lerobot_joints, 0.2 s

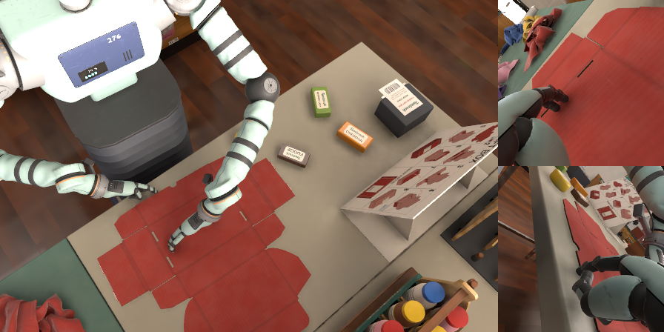R joints -7 37 -33 129 46 -51 -4, 285 -98 -6, 19 19 -97, 53 81 26, 0, tips 28 66 79, 29 90 103, 5 33 54. L joints 57 27 -65 78 96 -57 -24, 462 -18 -3, 1 -2 -100, -4 100 -2, 81, tips 9 31 88, 18 -110 90, 0 -111 90. Torso joints 254. Base. Camera 830 -90 1123, -36 25 -90, 55 84 1
{"right_j1.pos": -7.2, "right_j2.pos": 37.1, "right_j3.pos": -33.4, "right_j4.pos": 129.1, "right_j5.pos": 46.1, "right_j6.pos": -51.2, "right_j7.pos": -4.2, "right_grip.pos": 0, "right_thumb_x.pos": 27.7, "right_thumb_y.pos": 65.6, "right_thumb_z.pos": 79.3, "right_index_x.pos": 28.8, "right_index_y.pos": 90.0, "right_index_z.pos": 102.5, "right_middle_x.pos": 4.7, "right_middle_y.pos": 33.4, "right_middle_z.pos": 53.7, "left_j1.pos": 57.2, "left_j2.pos": 27.5, "left_j3.pos": -64.8, "left_j4.pos": 78.1, "left_j5.pos": 96.0, "left_j6.pos": -56.5, "left_j7.pos": -24.4, "left_grip.pos": 100, "left_thumb_x.pos": 9.2, "left_thumb_y.pos": 31.3, "left_thumb_z.pos": 88.3, "left_index_x.pos": 17.9, "left_index_y.pos": -110.1, "left_index_z.pos": 89.7, "left_middle_x.pos": 0.1, "left_middle_y.pos": -111.2, "left_middle_z.pos": 90.1, "t1.pos": 254.3, "forward.pos": 0.0, "left.pos": 0.0, "turn_left.pos": 0.0}

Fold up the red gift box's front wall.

{"right_j1.pos": -10.4, "right_j2.pos": 36.0, "right_j3.pos": -33.5, "right_j4.pos": 128.7, "right_j5.pos": 38.6, "right_j6.pos": -43.4, "right_j7.pos": -10.2, "right_grip.pos": 0, "right_thumb_x.pos": 28.1, "right_thumb_y.pos": 65.9, "right_thumb_z.pos": 79.4, "right_index_x.pos": 21.2, "right_index_y.pos": 92.6, "right_index_z.pos": 102.0, "right_middle_x.pos": 4.8, "right_middle_y.pos": 33.4, "right_middle_z.pos": 53.6, "left_j1.pos": 56.7, "left_j2.pos": 26.4, "left_j3.pos": -65.3, "left_j4.pos": 76.1, "left_j5.pos": 96.2, "left_j6.pos": -56.6, "left_j7.pos": -25.7, "left_grip.pos": 100, "left_thumb_x.pos": 15.5, "left_thumb_y.pos": 23.3, "left_thumb_z.pos": 94.3, "left_index_x.pos": 17.8, "left_index_y.pos": -109.8, "left_index_z.pos": 89.8, "left_middle_x.pos": 4.6, "left_middle_y.pos": -94.7, "left_middle_z.pos": 98.1, "t1.pos": 253.4, "forward.pos": 0.0, "left.pos": 0.0, "turn_left.pos": 0.0}
